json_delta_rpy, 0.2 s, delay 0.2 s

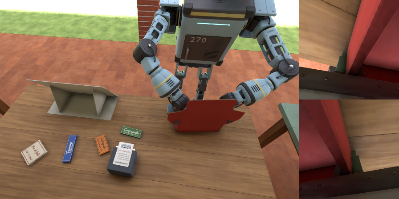R 456 -147 23, -29 -5 -96, 16 -99 0, 13. L 415 91 24, -30 -5 -95, 15 -99 0, 13. Base. Camera 1016 -226 867, -61 -8 -79, -13 99 0

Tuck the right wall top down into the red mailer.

{"right": {"position": {"x": -6.6, "y": -1.1, "z": 5.3}, "rotation": {"roll": -0.1, "pitch": 0.0, "yaw": -0.1}, "grip": 0.43}, "left": {"position": {"x": -4.4, "y": 2.7, "z": 5.3}, "rotation": {"roll": 0.1, "pitch": -0.2, "yaw": -0.2}, "grip": 0.43}}
